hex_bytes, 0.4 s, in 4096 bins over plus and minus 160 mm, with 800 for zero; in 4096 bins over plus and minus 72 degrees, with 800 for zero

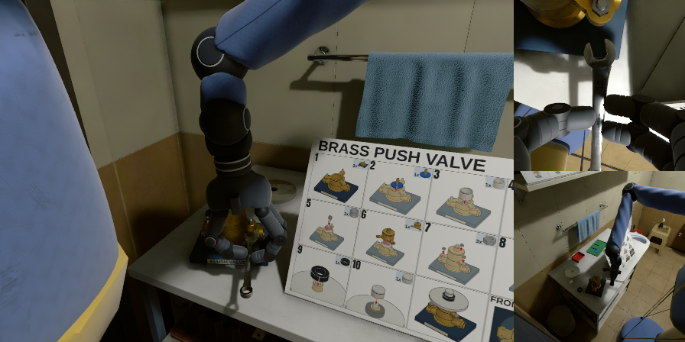R -29 404 499, 10 100 -1, 99 -10 -6, 6, tips 0 -16 159, 15 13 160, -15 13 160. Camera 1276, -2 42 91, 100 4 0

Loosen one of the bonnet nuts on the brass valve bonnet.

8037D06517E97E38A5FFF800800800800800800800800800
